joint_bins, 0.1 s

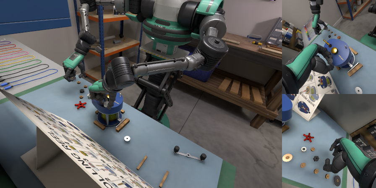R joints 89 65 -109 115 39 -52 73, 493 -234 93, 1 0 -100, 100 -1 1, 19, tips 17 24 106, 17 71 107, 7 43 74, -10 40 66, -21 39 59. L joints 78 21 -75 54 110 -78 -77, 562 53 148, -1 -2 -100, 22 98 -2, 19, tips 14 -29 125, 24 -64 125, 6 -63 125, -10 -40 66, -21 -39 59. Torso joints 292. Base. Camera 857 358 525, -70 -38 -60, -56 82 12

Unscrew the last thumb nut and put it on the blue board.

128 128 128 128 128 129 128 49 128 128 128 128 128 128 128 128 128 128 128 128 128 128 128 128 141 122 153 112 154 174 5 129 126 127 127 129 128 128 129 128 128 128 128 129 128 128 128 128 128 128
